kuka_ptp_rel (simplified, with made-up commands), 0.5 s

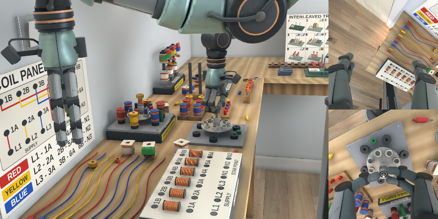R joints -49 30 120 21 -68 -25, 158 -332 884, 1 1 -100, 76 65 1, 12, tips 0 -15 130, 12 14 131, -12 13 132. L joints 39 -14 69 -11 -109 95, 599 129 1081, 0 0 -100, 0 -100 0, 126, tips 0 75 145, 12 -74 147, -12 -74 147. Torso joints 915. Base. Camera 573 731 1288, -21 -92 -32, -97 24 -5

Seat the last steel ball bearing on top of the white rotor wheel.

R: PTP_REL {A1 1.02, A2 -1.48, A3 -1.77, A4 -0.43, A5 0.37, A6 -1.53}
R: GRIP(0.0)
R: SET_thumb({thumb_x 0.0, thumb_y 24.4, thumb_z -21.0})
R: SET_index({index_x 0.0, index_y -23.4, index_z -15.2})
R: SET_middle({middle_x 0.0, middle_y -21.0, middle_z -16.3})
L: PTP_REL {A1 0.21, A2 0.01, A3 -0.39, A4 0.04, A5 0.13, A6 0.08}
